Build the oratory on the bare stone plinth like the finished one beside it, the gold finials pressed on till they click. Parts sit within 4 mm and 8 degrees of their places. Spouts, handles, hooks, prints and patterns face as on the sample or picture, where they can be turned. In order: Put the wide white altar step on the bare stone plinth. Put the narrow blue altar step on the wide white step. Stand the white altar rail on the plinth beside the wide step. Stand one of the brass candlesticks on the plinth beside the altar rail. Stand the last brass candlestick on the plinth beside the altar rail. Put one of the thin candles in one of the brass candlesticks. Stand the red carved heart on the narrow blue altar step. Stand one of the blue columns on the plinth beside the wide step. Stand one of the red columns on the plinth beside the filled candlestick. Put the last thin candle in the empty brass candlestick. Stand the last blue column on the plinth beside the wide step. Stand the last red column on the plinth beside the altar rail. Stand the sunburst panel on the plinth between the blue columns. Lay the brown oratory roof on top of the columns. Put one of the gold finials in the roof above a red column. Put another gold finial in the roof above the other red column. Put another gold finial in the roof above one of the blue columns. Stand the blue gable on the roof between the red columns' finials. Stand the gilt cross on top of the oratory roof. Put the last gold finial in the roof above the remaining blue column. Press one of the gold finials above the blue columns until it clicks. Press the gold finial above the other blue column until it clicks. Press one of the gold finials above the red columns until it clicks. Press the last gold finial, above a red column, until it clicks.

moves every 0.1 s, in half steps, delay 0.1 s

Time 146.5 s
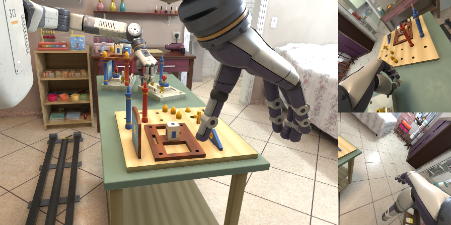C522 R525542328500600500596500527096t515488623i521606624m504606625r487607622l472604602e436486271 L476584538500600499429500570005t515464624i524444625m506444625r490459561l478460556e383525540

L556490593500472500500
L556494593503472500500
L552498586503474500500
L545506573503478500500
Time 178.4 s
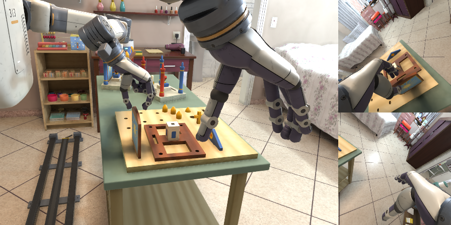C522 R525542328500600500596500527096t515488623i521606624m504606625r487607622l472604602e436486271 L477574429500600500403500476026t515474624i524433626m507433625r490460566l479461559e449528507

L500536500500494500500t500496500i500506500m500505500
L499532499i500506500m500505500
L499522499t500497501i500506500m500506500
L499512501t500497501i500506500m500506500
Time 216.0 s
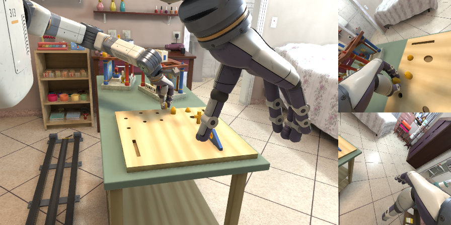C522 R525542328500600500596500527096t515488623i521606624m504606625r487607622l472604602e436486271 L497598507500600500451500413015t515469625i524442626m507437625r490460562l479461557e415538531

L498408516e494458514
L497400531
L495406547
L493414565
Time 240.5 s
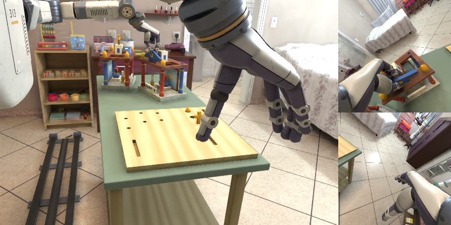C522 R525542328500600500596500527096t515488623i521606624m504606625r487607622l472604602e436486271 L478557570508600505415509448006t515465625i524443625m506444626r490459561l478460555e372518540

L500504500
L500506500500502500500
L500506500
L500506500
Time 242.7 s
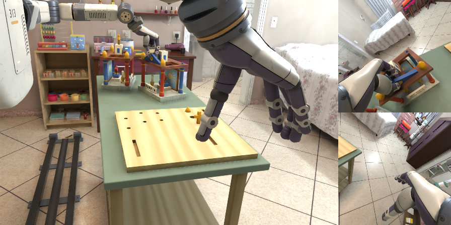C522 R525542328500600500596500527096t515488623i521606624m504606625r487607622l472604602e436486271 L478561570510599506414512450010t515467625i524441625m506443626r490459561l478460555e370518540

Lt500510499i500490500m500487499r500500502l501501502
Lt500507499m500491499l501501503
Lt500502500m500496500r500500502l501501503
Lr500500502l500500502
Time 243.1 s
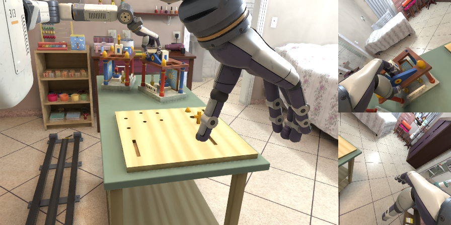C522 R525542328500600500596500527096t515488623i521606624m504606625r487607622l472604602e436486271 L478561569511599507414513450031t515476624i524431625m506430625r490459564l479461558e370518540

hold
Lr500501501l500500501
Lr500501501
L500490500
L500474500r500500501
L506454492500504500500
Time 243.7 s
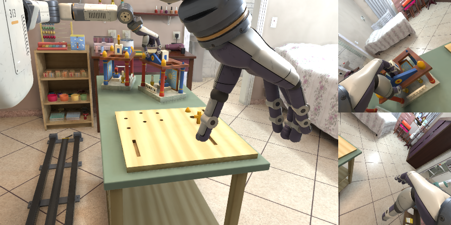C522 R525542328500600500596500527096t515488623i521606624m504606625r487607622l472604602e436486271 L478559570511599507414513450030t515476625i524431625m506430625r490460566l478461560e370518540

L513440479499510501500
L525444459499520501500
L536468437499532504500e528498503
L544496424499538504500e532500505
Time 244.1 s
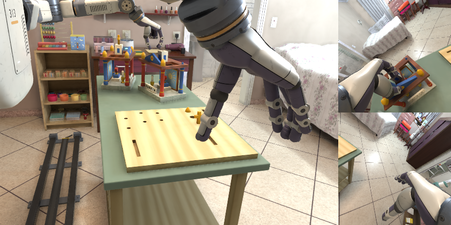C522 R525542328500600500596500527096t515488623i521606624m504606625r487607622l472604602e436486271 L482549562510599505409511461030t515476625i524431625m506430625r490460566l478461560e374517540

L548518420499540504500e537504503
L547528422499540501500
L548532420499542501500
L547534422500540503500
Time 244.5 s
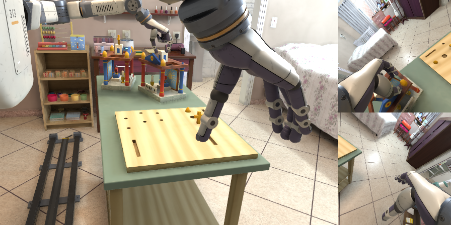C522 R525542328500600500596500527096t515488623i521606624m504606625r487607622l472604602e436486271 L492554546509600502401509488030t515476625i524431625m506430625r490460566l478461560e382519541

L547534422500540503500
L547536422500540503500
L547536422500540503500
L545536420500540503500
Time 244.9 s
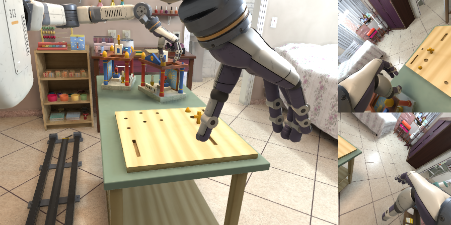C522 R525542328500600500596500527096t515488623i521606624m504606625r487607622l472604602e436486271 L501561530507600500402507516030t515476625i524431625m506430625r490460566l478461560e393522540

L545534420500538503500
L547534419500540503500e570516483
L547534422500540503500e574514479
L548534420500540503500
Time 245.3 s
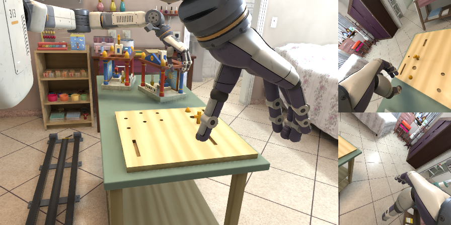C522 R525542328500600500596500527096t515488623i521606624m504606625r487607622l472604602e436486271 L510568514504600498409505542030t515476625i524431625m506430625r490460566l478461560e406526536

L548534420503540503500
L547536422503540503500
L545536420501540501500
L545540420501538501500
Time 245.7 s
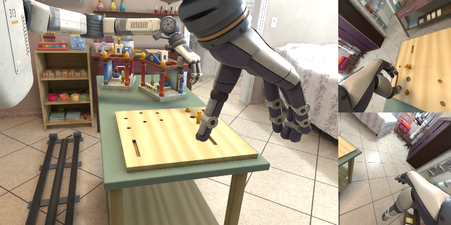C522 R525542328500600500596500527096t515488623i521606624m504606625r487607622l472604602e436486271 L518574500502600498422503563030t515476625i524431625m506430625r490460566l478461560e418530531

L547542422501538501500
L544546427501536501500e575516442
L536552437503532500500
L525550457503522500500
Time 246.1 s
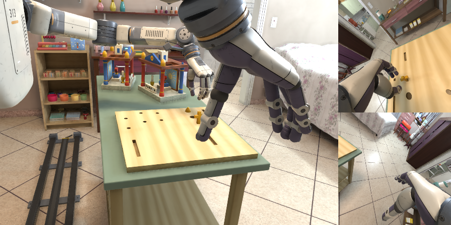C522 R525542328500600500596500527096t515488623i521606624m504606625r487607622l472604602e436486271 L528584484500600499443501582030t515476625i524431625m506430625r490460566l478461560e437535518

L513546476501512501500
L504532493500504500500
L500518500
hold
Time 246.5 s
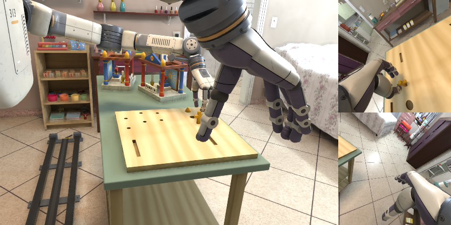C522 R525542328500600500596500527096t515488623i521606624m504606625r487607622l472604602e436486271 L530591481500600500448500586030t515476625i524431625m506430625r490460566l478461560e440538514

hold
hold
L500512500t500494500i500505500m500505500
L500524500
L499534499t500494500i500505500m500505500
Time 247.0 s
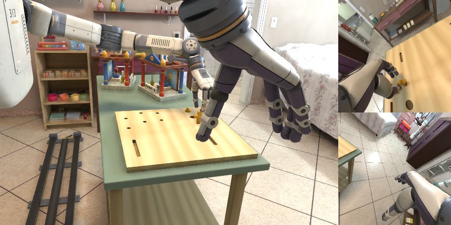C522 R525542328500600500596500527096t515488623i521606624m504606625r487607622l472604602e436486271 L530593481500600500448500585025t515473625i524433625m506432625r490460566l478461560e440539513

L499534499t500495500i500505500m500505500
L499530499t500495500i500505500m500505500
L500522500t500495500i500505500m500505500
Lt500495500i500505500m500505500
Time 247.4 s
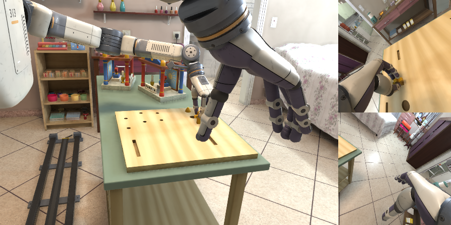C522 R525542328500600500596500527096t515488623i521606624m504606625r487607622l472604602e436486271 L530598481500600500448500585014t515468625i524438625m506438625r490460566l478461560e440542512

Lt500495500i500505500m500505500
Lt500499500i500506500m500505500
Lt500495498i499502499m500501499
Lt500493498r500500498l500500498
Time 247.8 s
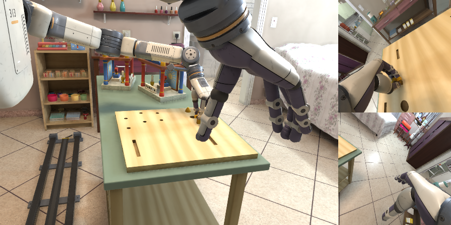C522 R525542328500600500596500527096t515488623i521606624m504606625r487607622l472604602e436486271 L530600481500600500448500585007t515466626i525444626m506443626r490460566l478461560e440542512

Lm500500499r500500497
L500498500l501500497
L499492501t501495498m500503499r500500497
L500486500
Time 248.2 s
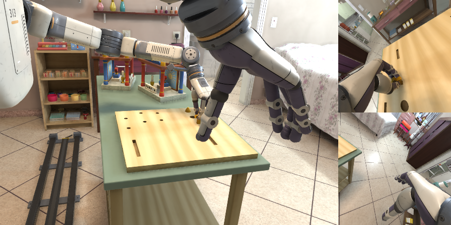C522 R525542328500600500596500527096t515488623i521606624m504606625r487607622l472604602e436486271 L530600481500600500448500585007t515463625i524442626m506441626r490460563l479461557e440542512

L500480503500498500500i499503499r500499498l500499498
L499472504
L494460517500492500500
L485446534500484500500e475468538
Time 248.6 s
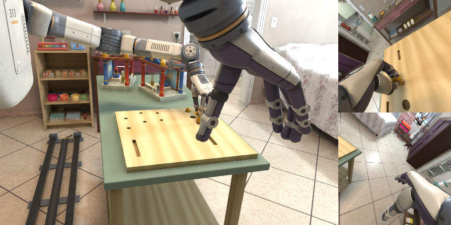C522 R525542328500600500596500527096t515488623i521606624m504606625r487607622l472604602e436486271 L529595481500600500447500585007t516464624i523442626m506442625r490459561l479460555e439540514

L478436558500472500500
L469434574500464500500
L466438583500460500500
L466444586499460501500
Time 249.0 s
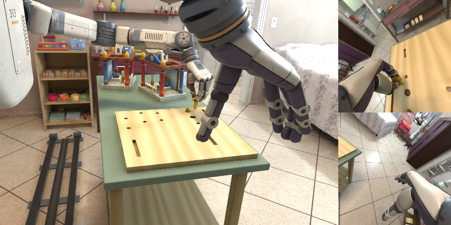C522 R525542328500600500596500527096t515488623i521606624m504606625r487607622l472604602e436486271 L525584491500600500434500575007t516464624i523442626m506442625r490459561l479460555e431534522

L466448586499460501500
L467450584500460500500
L466452586500460500500e443470533
L466450586500460500500e447466529
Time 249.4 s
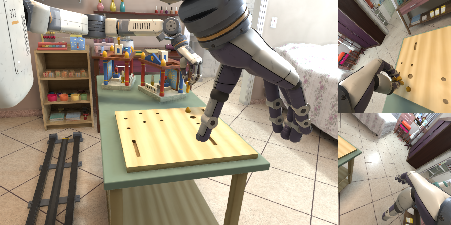C522 R525542328500600500596500527096t515488623i521606624m504606625r487607622l472604602e436486271 L519573508500600500416500554007t516464624i523442626m506442625r490459561l479460555e419529531

L465452584500460500500t500496499i500503499
L466452583501460501500
L467452584501460501500
L467450584500458500500
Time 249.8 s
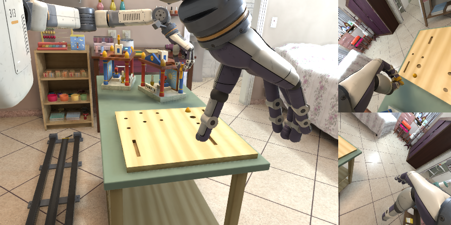C522 R525542328500600500596500527096t515488623i521606624m504606625r487607622l472604602e436486271 L511562527500600500403500525007t515464624i524442625m506442625r490459561l479460555e406522537

L466450586500458500500
L466450586500460500500
L466450586500460500500
L466450586500458500500
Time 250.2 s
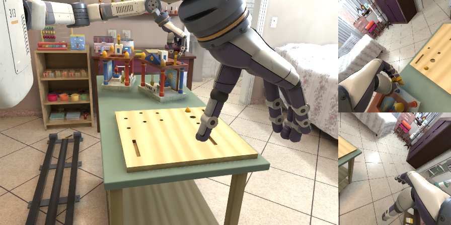C522 R525542328500600500596500527096t515488623i521606624m504606625r487607622l472604602e436486271 L504552544500600500400500496007t515464624i524442625m506442625r490459561l479460555e399519539

L466452583501460501500e479478507
L467452584501460501500e486478503
L467456584501460501500e490482501
L467462584500460500500e492488500
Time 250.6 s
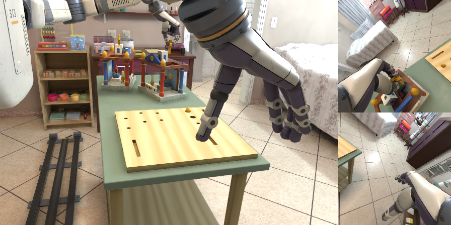C522 R525542328500600500596500527096t515488623i521606624m504606625r487607622l472604602e436486271 L498544559500600500404500472007t515464624i524442625m506442625r490459561l479460555e396515540

L467478579500462500500e496490501
L472496569500466500500e492496500
L481516549501476501500
L491532525
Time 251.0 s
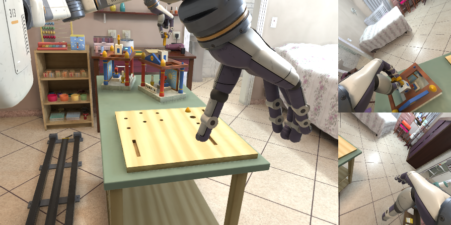C522 R525542328500600500596500527096t515488623i521606624m504606625r487607622l472604602e436486271 L491539576500600499416500446007t515464624i524442625m506442625r490459561l479460555e394514540

L498532507
hold
L500504500501500499500
hold
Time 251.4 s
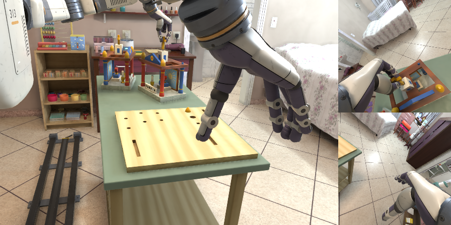C522 R525542328500600500596500527096t515488623i521606624m504606625r487607622l472604602e436486271 L490544578500600500417500444007t515464624i524442625m506442625r490459561l479460555e394515540

hold
L500502497506498497500
L500506494513496496500
L500506494513496496500
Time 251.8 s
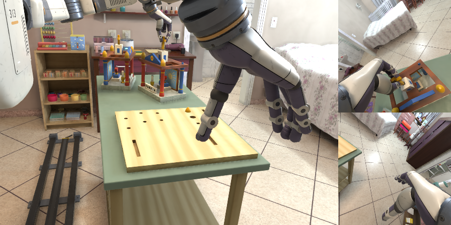C522 R525542328500600500596500527096t515488623i521606624m504606625r487607622l472604602e436486271 L490544578501600503418503443007t515464624i524442625m506442625r490459561l479460555e392515540

L500504497509496497500
L500504500
L500506500501500499500
L500506500
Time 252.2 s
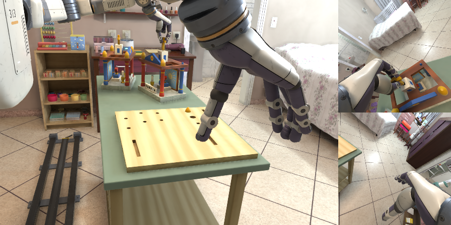C522 R525542328500600500596500527096t515488623i521606624m504606625r487607622l472604602e436486271 L490545578503600508419507441007t515464624i524442625m506442625r490459561l479460555e390516540

L500506500
L500506500
L500508500
hold
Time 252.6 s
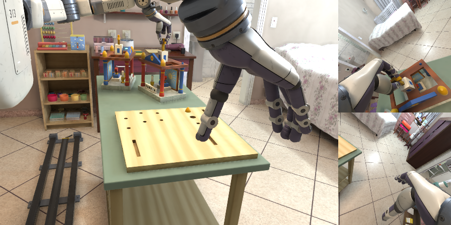C522 R525542328500600500596500527096t515488623i521606624m504606625r487607622l472604602e436486271 L490546578503600509419508442007t515464624i524442625m506442625r490459561l479460555e390516540

hold
hold
L500504500
L500508500
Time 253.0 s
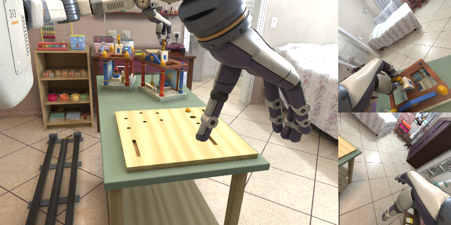C522 R525542328500600500596500527096t515488623i521606624m504606625r487607622l472604602e436486271 L490547578503600509419508442007t515464624i524442625m506442625r490459561l479460555e390516540

L500510500
L500508500
L500506500
hold
